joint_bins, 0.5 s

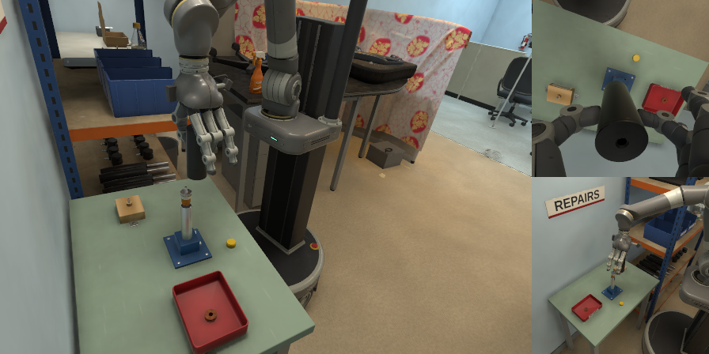R joints -12 14 8 102 -19 75 -92, 534 178 295, -1 6 -100, 0 100 6, 42, tips 0 -36 159, 30 94 176, 0 30 160, -30 95 176. Torso joints 694. Camera 905 732 639, -64 -56 -53, -71 69 12

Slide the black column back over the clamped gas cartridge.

127 148 128 101 124 135 127 46 128 128 128 128 128 128 128 128 128 128 128 128 128
